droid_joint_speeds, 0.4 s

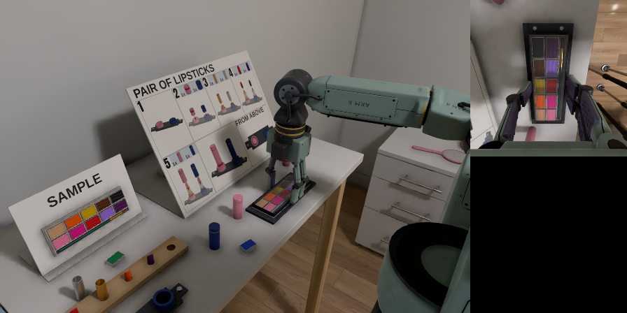R joints 96 110 -84 110 -70 89 105, 584 -282 28, 0 -1 -100, -100 0 0, 59. Torso joints 574. Base. Camera 244 354 529, 52 -68 -51, -78 -62 2

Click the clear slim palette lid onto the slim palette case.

[0.01, 0.00, 0.01, 0.01, 0.01, -0.01, 0.00, 0.38, 0.000, 0.000, 0.000, 0.000]
